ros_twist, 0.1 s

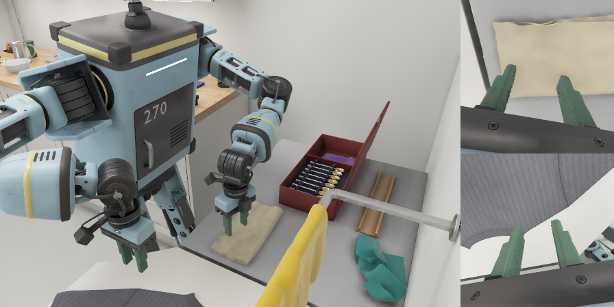R 283 -373 173, 0 0 -100, -100 0 0, 34. L 359 -70 70, -1 0 -100, 25 97 0, 51. Base. Camera 747 -718 750, -45 73 -50, 86 51 -2

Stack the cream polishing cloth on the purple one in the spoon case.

right_twist: {linear: {x: 0.000, y: 0.000, z: 0.000}, angular: {x: 0.00, y: 0.00, z: 0.00}}
right_gripper: {position: 0.034}
left_twist: {linear: {x: 0.014, y: -0.066, z: -0.026}, angular: {x: -0.02, y: -0.01, z: 0.54}}
left_gripper: {position: 0.051}
cmd_vel: {linear: {x: 0.000, y: 0.000}, angular: {z: 0.00}}
